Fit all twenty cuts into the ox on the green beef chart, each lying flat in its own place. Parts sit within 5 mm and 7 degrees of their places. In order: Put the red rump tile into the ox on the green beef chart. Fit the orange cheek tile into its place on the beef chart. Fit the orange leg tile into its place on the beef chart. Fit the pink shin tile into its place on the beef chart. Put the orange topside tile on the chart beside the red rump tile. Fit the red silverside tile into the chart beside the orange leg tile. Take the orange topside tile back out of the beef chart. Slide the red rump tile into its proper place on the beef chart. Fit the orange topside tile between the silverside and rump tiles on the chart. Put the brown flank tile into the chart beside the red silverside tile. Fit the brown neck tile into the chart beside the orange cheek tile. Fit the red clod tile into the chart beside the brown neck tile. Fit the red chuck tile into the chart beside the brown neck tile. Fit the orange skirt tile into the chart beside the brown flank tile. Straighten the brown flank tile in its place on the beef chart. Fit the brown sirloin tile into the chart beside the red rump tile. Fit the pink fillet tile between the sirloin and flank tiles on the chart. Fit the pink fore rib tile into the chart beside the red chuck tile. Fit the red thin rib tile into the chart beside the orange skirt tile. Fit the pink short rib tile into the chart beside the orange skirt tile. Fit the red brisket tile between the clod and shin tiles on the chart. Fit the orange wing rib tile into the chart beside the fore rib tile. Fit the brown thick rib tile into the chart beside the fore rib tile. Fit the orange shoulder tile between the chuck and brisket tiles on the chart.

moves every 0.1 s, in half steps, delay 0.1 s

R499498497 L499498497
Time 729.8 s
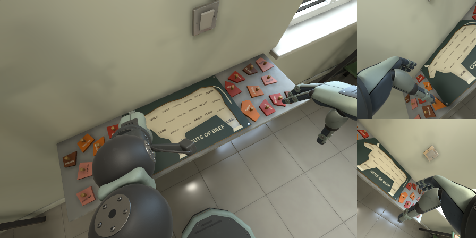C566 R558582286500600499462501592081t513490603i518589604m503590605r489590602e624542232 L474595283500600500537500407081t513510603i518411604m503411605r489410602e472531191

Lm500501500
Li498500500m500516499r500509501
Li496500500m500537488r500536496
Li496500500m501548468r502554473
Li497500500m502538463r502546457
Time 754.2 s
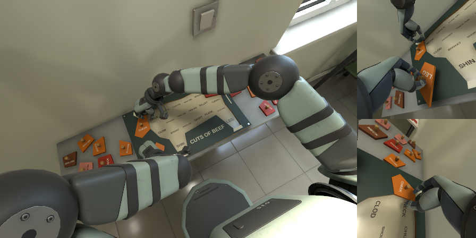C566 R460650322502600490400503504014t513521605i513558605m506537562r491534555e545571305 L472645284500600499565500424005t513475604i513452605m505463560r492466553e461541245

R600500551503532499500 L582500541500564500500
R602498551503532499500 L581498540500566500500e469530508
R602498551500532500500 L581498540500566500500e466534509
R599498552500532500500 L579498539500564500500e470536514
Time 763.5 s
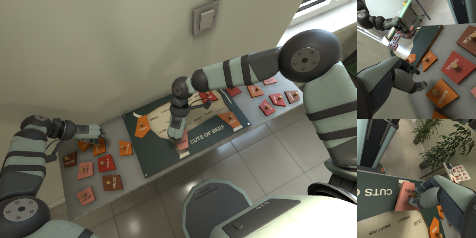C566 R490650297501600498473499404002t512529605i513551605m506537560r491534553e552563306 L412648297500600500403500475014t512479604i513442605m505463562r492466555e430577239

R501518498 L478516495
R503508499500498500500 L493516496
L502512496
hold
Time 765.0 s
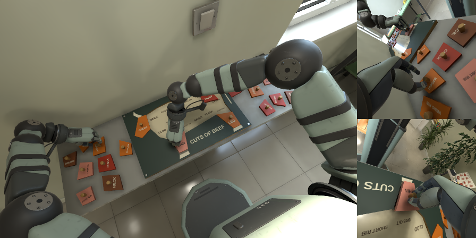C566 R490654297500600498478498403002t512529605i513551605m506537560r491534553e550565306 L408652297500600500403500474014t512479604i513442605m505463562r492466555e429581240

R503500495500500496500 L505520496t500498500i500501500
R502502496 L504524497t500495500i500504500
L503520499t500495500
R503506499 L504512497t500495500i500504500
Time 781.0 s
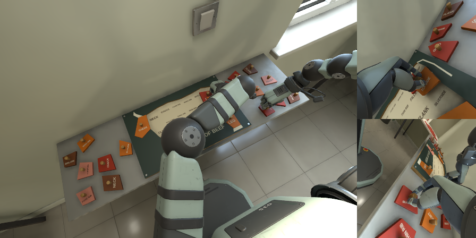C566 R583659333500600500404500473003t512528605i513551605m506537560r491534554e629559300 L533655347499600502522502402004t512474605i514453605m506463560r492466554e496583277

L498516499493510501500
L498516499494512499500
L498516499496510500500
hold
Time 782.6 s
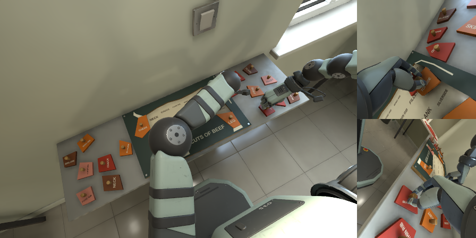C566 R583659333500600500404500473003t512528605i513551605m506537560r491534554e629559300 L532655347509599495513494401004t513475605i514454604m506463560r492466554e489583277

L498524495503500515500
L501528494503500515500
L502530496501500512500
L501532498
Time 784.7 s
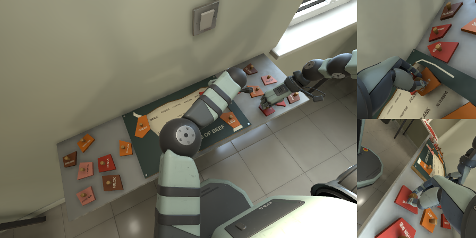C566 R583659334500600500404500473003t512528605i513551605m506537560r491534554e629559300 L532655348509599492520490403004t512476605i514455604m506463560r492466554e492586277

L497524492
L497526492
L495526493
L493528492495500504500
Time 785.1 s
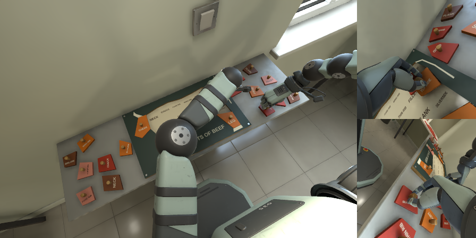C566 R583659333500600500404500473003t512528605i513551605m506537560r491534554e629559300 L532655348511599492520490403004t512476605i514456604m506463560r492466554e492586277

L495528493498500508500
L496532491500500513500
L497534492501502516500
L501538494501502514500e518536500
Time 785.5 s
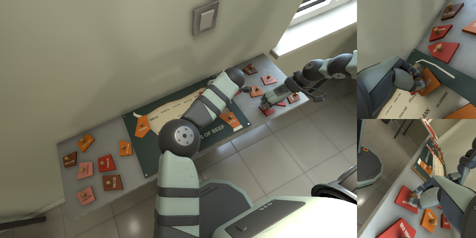C566 R583659333500600500404500473003t512528605i513551605m506537560r491534554e629559300 L532655348506600493521492403005t512477605i514456603m506463560r492466554e495586277

L501542494501500512500e512556504
L499544493498500508500e505558503
L500546496e508544502
hold
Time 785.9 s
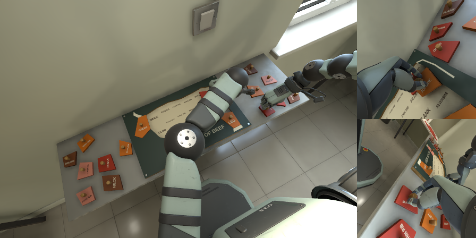C566 R583659333500600500404500473003t512528605i513551605m506537560r491534554e629559300 L532655348500600495521495402005t512478605i514457603m506463560r492466554e496592278

L498546495
hold
hold
L499532493
L500518491
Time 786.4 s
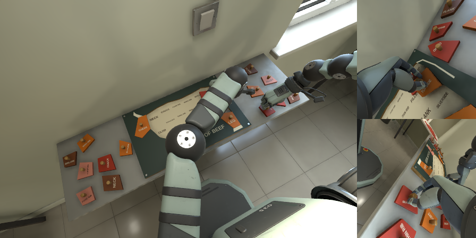C566 R583659333500600500404500473003t512528605i513551605m506537560r491534554e629559300 L532655348500600495522495402005t512478605i514458603m506463560r492466554e497592278

L501506489
R498494499 L502494488
R498474495500502500500 L502482488
R497454494500508500500 L502474488
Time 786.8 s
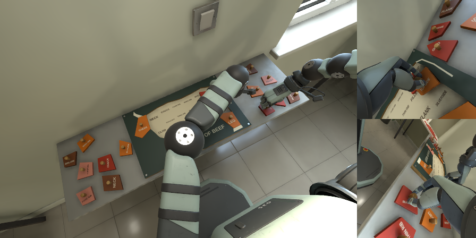C566 R583658334500600499404500473003t512528605i513551605m506537560r491534554e630558299 L533654347499600493521493402002t512473605i514453605m506463560r492466554e496590278

R490448493500520500500 L500466491i500502499
R482454495501532498500 L498462495t500499500
R470468498501546498500 L496466495
R457480500501556498500 L490472493
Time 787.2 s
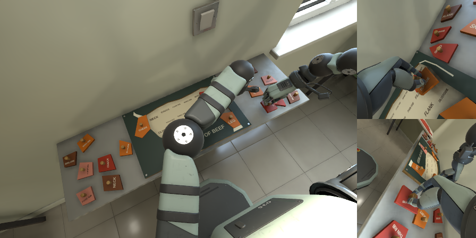C566 R580649333501600500400501490003t512528605i513551605m506537560r491534554e633553292 L533647346499600494521494402002t512472605i513452605m506463560r492466554e496586277

R445492501500560500500 L475482487
R438498501500562500500 L458488480503500499500e449482498
R435500499501562498500 L439494470e426470490
R435500499501562498500 L423498462e417466486
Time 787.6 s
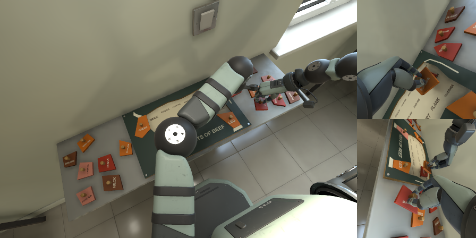C566 R569647334501600499406502533003t512528605i513551605m506537560r491534554e631551293 L527644344499600495521495402002t512472605i514453605m506463560r492466554e485582276

R435498499500562500500 L412500456501500498500e411460476
R436498500500562500500 L406498455e409456466
R436498500501562498500 L403500453e411470462
R436498502501562498500 L405498452
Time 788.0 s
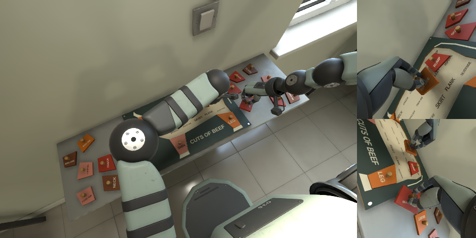C566 R556647334502600498429503571003t512528605i513551605m506537560r491534554e613545299 L509643335500600496521496402002t512472605i514453605m506463560r492466554e465574269

R434498501500562500500 L405498452503500499500
R435500499501562503500 L406498455
R442500499501562503500 L414500457
R451504499500562500500 L427498464e438508451
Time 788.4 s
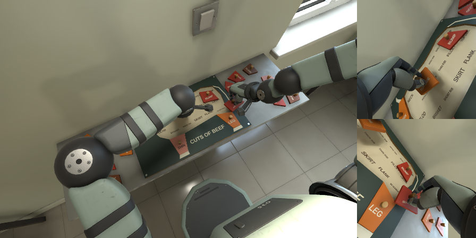C566 R542648335502600497466504594003t512528605i513551605m506537560r491534554e582539299 L489643326500600497521497402002t512472605i514453605m506463560r492466554e448573258

R464514499500554500500 L446498474502500501500e453512461
R478524500499542502500 L466498482
R491526500499526502500 L487500491
R499524502500514500500
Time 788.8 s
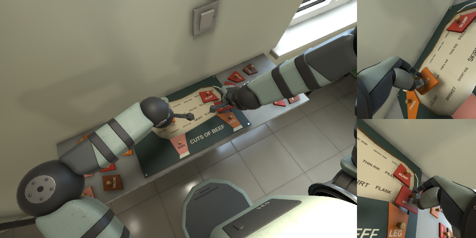C566 R535651335501600495500505600003t512528605i513551605m506537560r491534554e565543298 L478643322500600498521498402002t512472605i514453605m506463560r492466554e440574252

R502514501502506501500
L503498499
hold
hold
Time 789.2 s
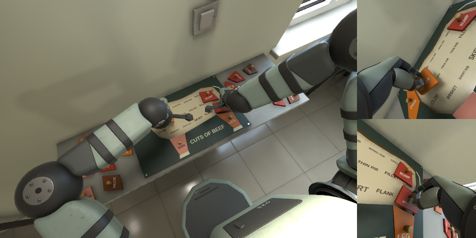C566 R535654335501600496504504600003t512528605i513551605m506537560r491534554e563544298 L478643322500600498521498402002t512472605i514453605m506463560r492466554e440574252

hold
hold
R503500499 L501500498
R504500500 L499500497
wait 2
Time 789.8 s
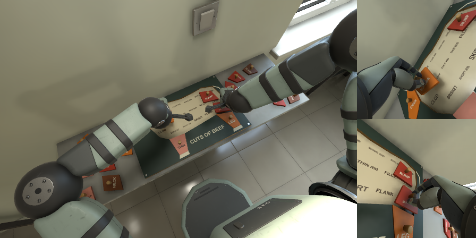C566 R535654335501600496504504600003t512528605i513551605m506537560r491534554e563544298 L478643322500600498521498402002t512472605i514453605m506463560r492466554e440574252

hold
R501500498496502500500
R501502498493502501500
R501504498496502500500
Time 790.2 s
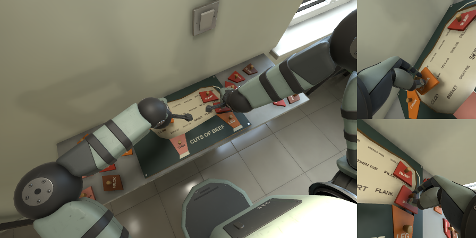C566 R535654335501600494505506600003t512528605i513551605m506537560r491534554e564544299 L478643322500600498521498402002t512472605i514453605m506463560r492466554e440574252

hold
R501504498
R499506497
R502510496
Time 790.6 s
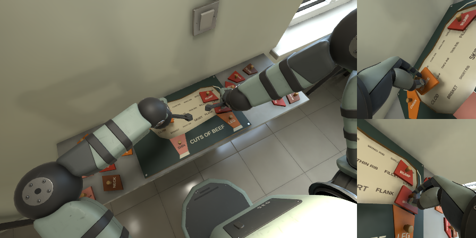C566 R535655335501600493505507600003t512528605i513551605m506537560r491534554e564545299 L478643322500600498521498402002t512472605i514453605m506463560r492466554e440574252

R502510496t501503499i500498500
R503508495t500501500i500499500
R503504495t500499500i500501500
R503502495
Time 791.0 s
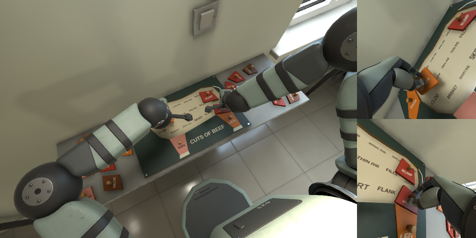C566 R535657335501600493506507600004t513528605i513551606m506537560r491534554e563546300 L478643322500600498521498402002t512472605i514453605m506463560r492466554e440574252

Rt500499500
Rt500499500i500501500
Rt500497500i500504500
Rt500493500i499508500m500500501r500500501
Rt500494500i499509500
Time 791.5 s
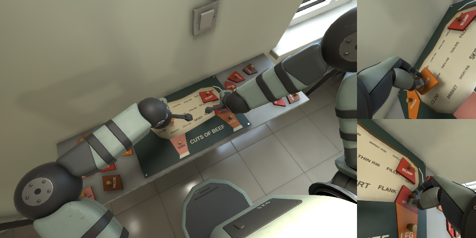C566 R535658334501600493505507600007t512525605i513553605m506537560r491534554e563547300 L478643322500600498521498402002t512472605i514453605m506463560r492466554e440574252

Rt500496500i499508500m500500502
R503496499r500500501
R503484499
R501470498500498500500i500498500
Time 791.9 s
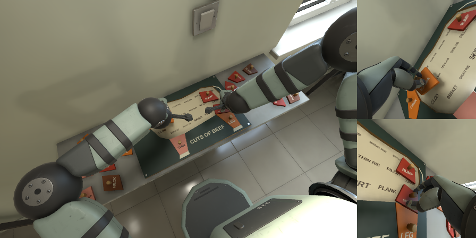C566 R536657334501600493506507600016t512521605i512562605m506537562r491534555e563546300 L478644322500600498521498402002t512472605i514453605m506463560r492466554e440574252

R498464499500494500500i500496500
R496470503502488501500
R490480515502478501500
R482488526504468502500
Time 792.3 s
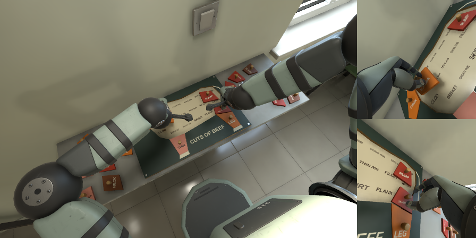C566 R535651335501600493499507600015t512520605i512559605m506537562r491534555e568542298 L478643321500600498521498402002t512472605i514453605m506463560r492466554e440574252

R470494540504458502500
R462498550504452502500
R460500554504450502500
R465502549505452503500
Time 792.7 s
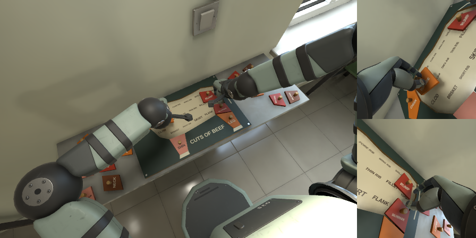C566 R528650344501600496469504595015t512520605i512558605m506537562r491534555e573545303 L478643322500600498521498402002t512472605i514453605m506463560r492466554e440574252

R473504538505458503500
R482508525504466502500
R490508511502478501500 L501498498
R496508503502490501500
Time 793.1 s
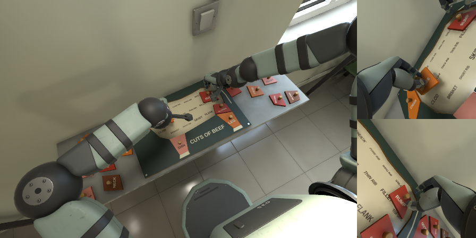C566 R522652352500600499444501583015t512520605i512558605m506537562r491534555e576549307 L478643322500600498521498402002t512472605i514453605m506463560r492466554e440574252

hold
hold
hold
hold
R501500498500498500500
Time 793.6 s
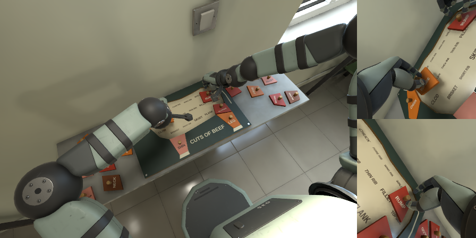C566 R522652352500600499442500581015t512520605i512558605m506537562r491534555e576550308 L478643322500600498521498402002t512472605i514453605m506463560r492466554e440574252

R500500496
hold
hold
hold
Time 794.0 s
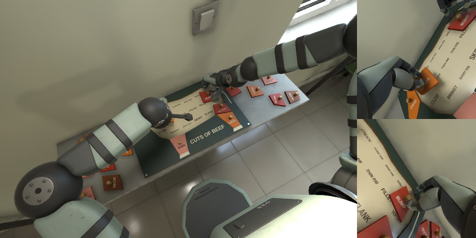C566 R522653352500600499441501581015t512520605i512558605m506537562r491534555e576550308 L478643322500600498521498402002t512472605i514453605m506463560r492466554e440574252

R499508497
R499520497499500502500t500503499i500498500
R501524498t500506499i500495500
R502520501
R501510498t500504500i500495500
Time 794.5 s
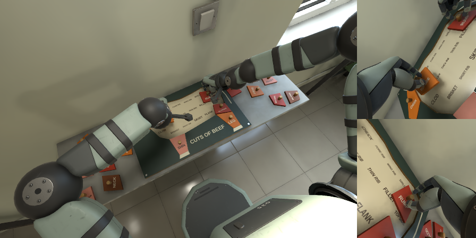C566 R522657352499600499441501581010t512524604i512556605m506537562r491534555e576553310 L478644322500600498521498402002t512472605i514453605m506463560r492466554e440574252

Rt501503500i501495500e501510507
R500498496t500503500i500495500
Rt500504500i500495500
Ri501495500
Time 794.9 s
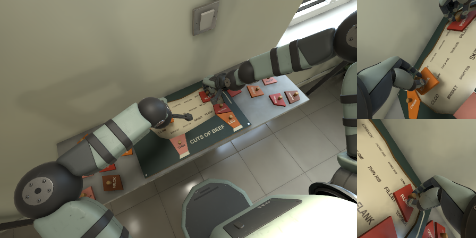C566 R522657352499600499441500581004t513527604i513551606m506537562r491534555e576553310 L478643322500600498521498402002t512472605i514453605m506463560r492466554e440574252

Rt500501500i500497499
R501492498m500500499r500500499
R501484498
R502480501i500499499m500500498r500500498
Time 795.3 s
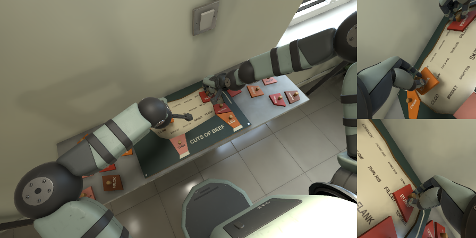C566 R522657352499600499441501581004t512527605i513550606m506537562r491534555e576553310 L478644322500600498521498402002t512472605i514453605m506463560r492466554e440574252

R504482505t501502499
R509490516
R512496524t501504499i501498500
R514500525501500498500
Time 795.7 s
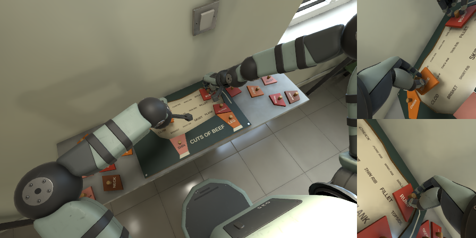C566 R523654355499600499441501581004t513527604i513550605m506537560r491534553e578552310 L478643322500600498521498402002t512472605i514453605m506463560r492466554e440574252

R510500519
R506500510
hold
hold
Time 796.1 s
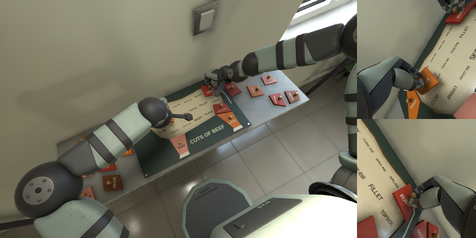C566 R525654358500600499441501581003t513528604i514550606m506537560r491534553e579553310 L478644322500600498521498402002t512472605i514453605m506463560r492466554e440574252

hold
R504498497498502504500
R505498496494504506500
hold
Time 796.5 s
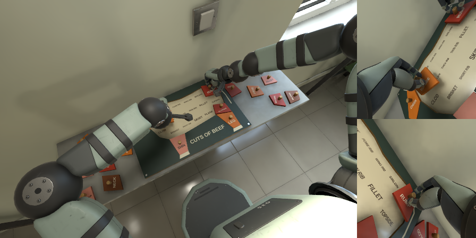C566 R525654358499600498442501581003t513528604i514550606m506537560r491534553e580553311 L478643322500600498521498402002t512472605i514453605m506463560r492466554e440574252

hold
R501502498
R501506498
R501510498
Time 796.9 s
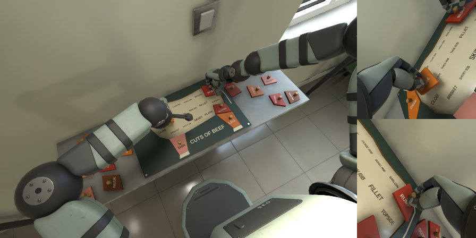C566 R525655358497600497443501582003t513528604i514550606m506537560r491534553e580553311 L478643322500600498521498402002t512472605i514453605m506463560r492466554e440574252

R500510500t500501500i500497499
R502508501i500499500
R502504501t500499500i500501500
hold
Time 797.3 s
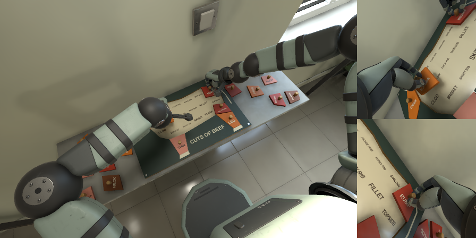C566 R525657359498600497443501582004t513527605i514550606m506537560r491534553e580555312 L478644322500600498521498402002t512472605i514453605m506463560r492466554e440574252

Rt500499500i500501500
Rt500499500i500502500
Rt500497500i500503500
Rt500494500i499507500m500500501r500500501
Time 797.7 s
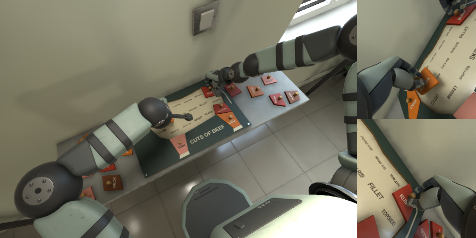C566 R525657359497600497443501582006t513526605i514552606m506537560r491534553e580555312 L478643322500600498521498402002t512472605i514453605m506463560r492466554e440574252

Rt500495500i499505500
Rt500497500m500500502r500500502
hold
R501494498 L506500501
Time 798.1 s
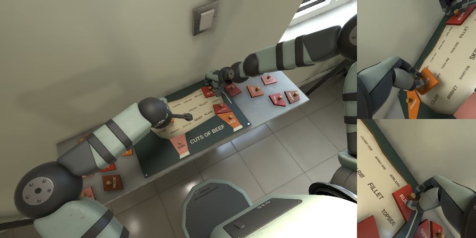C566 R525657359497600497443501582013t513521605i513558606m506537562r491534555e580555312 L478643322500600498521498402002t512472605i514453605m506463560r492466554e440574252

R501480498 L518500505
R503470499500502500500 L535500514498500499500
R507468499500506500500 L557500525
R514474503500512500500 L574500535497500501500
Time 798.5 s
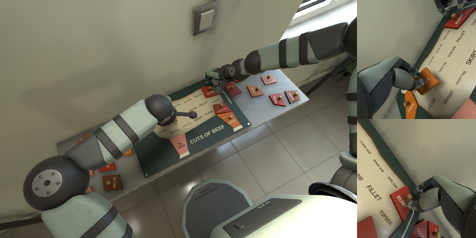C566 R525653359497600497443501582013t513521605i513558606m506537562r491534555e581553311 L483644324500600497521497402002t512472605i514453605m506463560r492466554e443573255

R527484512500522500500 L587502541497498501500
R544490523500530500500 L592502544496498500500e587512557
R562496533501536498500 L597504544
R574498539501540498500 L595504543498500499500
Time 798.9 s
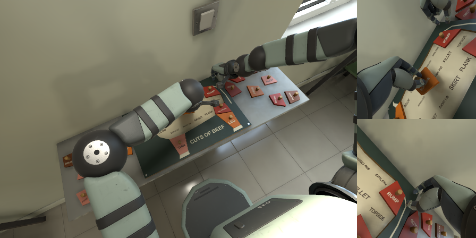C566 R534650364497600497462501592013t513521605i513558606m506537562r491534555e583550309 L504645334500600494522494403002t512472605i514453605m506463560r492466554e464574269

R585498545501542498500 L595504543498500499500
R591496546501542498500 L591502541498500499500
R592496549501542498500 L586502539498500499500
R588498547501542498500 L574502535498500499500
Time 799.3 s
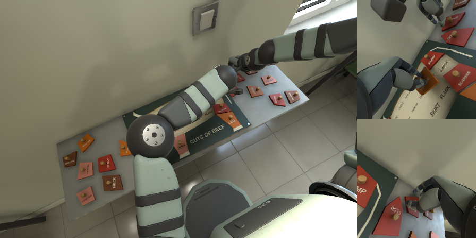C566 R553650374498600498491501600013t513521605i513558606m506537562r491534555e588551310 L523646343501600491522491403002t512472605i514453605m506463560r492466554e486576275

R583498544502540496500 L556502527e578534507
R574498539502534496500 L529502513e539558512
R544498523501522498500 L504504500500500500500e511548510
hold
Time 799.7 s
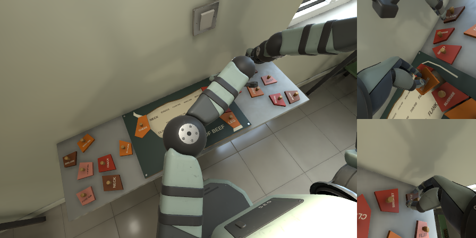C566 R568650383499600499515501599013t513521605i513558606m506537562r491534555e590554312 L531647347501600490522490403002t512472605i514453605m506463560r492466554e496585277

R499496497
hold
hold
hold
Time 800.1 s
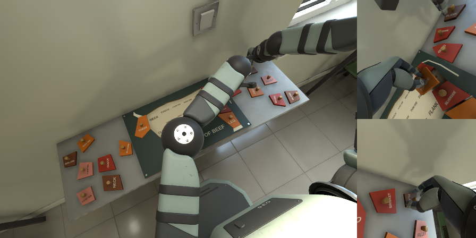C566 R568650383499600499516501599013t513521605i513558606m506537562r491534555e590554312 L531647347501600491521491403002t512472605i514453605m506463560r492466554e496585277

L497498496
L496498495
hold
hold
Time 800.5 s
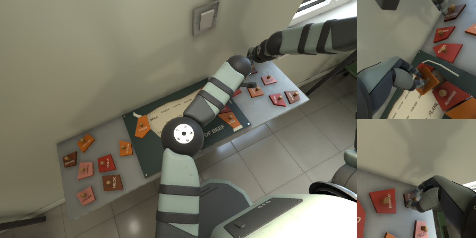C566 R568650383499600499516501599013t513521605i513558606m506537562r491534555e590554312 L531647347501600491521491403002t512472605i514453605m506463560r492466554e495585277

hold
R510506503500508500500 L485498490500498500500
R520514508500516500500 L468498483500496500500
R534518518501526498500 L443498475500492500500e445486498
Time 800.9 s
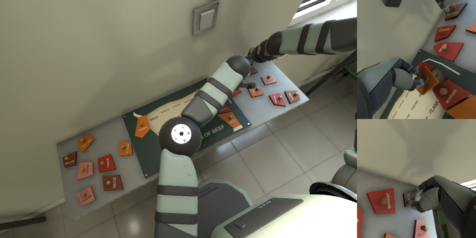C566 R570652384499600499521501598013t513521605i513558606m506537562r491534555e589555313 L528647346501600491523491403002t512472605i514453605m506463560r492466554e492585277

R542518522501532498500 L425498467500490500500e429474492
R536512517501528498500 L409498459500490500500e416462483
R526506511500520500500 L403498453500492500500e415452473
R512500504500510500500 L399498451498492499500e418452466
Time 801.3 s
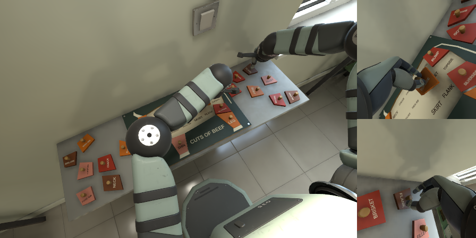C566 R577655388500600499539501592013t513521605i513558606m506537562r491534555e588560315 L510647339501600491529491405002t512472605i514453605m506463560r492466554e474577273

L398498453498490499500e422466463
L398498453500490500500e419486462
L399498456500490500500e420496458
L399498456499490502500e423500453
